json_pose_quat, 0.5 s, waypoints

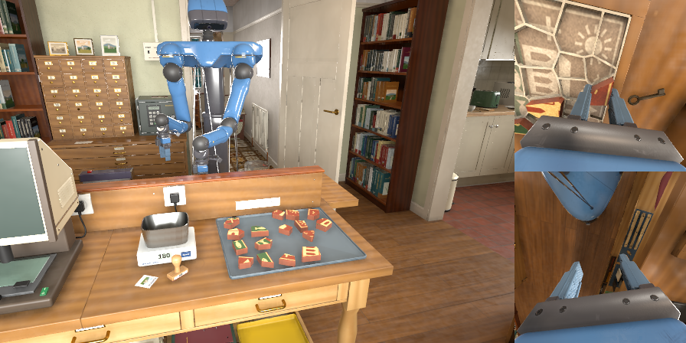R 271 -249 95, 0 0 -100, 77 64 0, 68. L 602 43 45, 0 0 -100, 96 26 0, 33. Base. Camera 2034 355 642, -94 -3 -34, -3 100 0
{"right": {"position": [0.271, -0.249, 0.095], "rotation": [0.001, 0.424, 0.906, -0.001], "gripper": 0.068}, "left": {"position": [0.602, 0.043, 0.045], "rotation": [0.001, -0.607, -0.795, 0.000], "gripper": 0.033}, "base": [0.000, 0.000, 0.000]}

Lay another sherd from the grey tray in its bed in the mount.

{"left": {"position": [0.602, 0.043, 0.037], "gripper": 0.023}}
